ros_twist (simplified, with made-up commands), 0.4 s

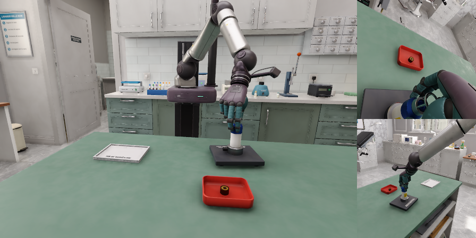R 607 209 954, -1 1 -100, 91 -42 -1, 27, tips 15 25 124, 24 67 125, 6 66 124, -10 43 56, -22 42 51. Camera 1222 88 1131, -96 -11 -25, -11 99 1

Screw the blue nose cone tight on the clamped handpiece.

twist: {linear: {x: -0.001, y: 0.000, z: 0.001}, angular: {x: -0.01, y: 0.01, z: -1.56}}
gripper: {position: 0.013}
thumb: {thumb_x: 0.001, thumb_y: -0.005, thumb_z: 0.003}
index: {index_x: -0.001, index_y: 0.002, index_z: 0.001}
middle: {middle_x: 0.000, middle_y: 0.003, middle_z: 0.001}
ring: {ring_x: 0.000, ring_y: 0.000, ring_z: 0.000}
little: {little_x: 0.000, little_y: 0.000, little_z: 0.000}
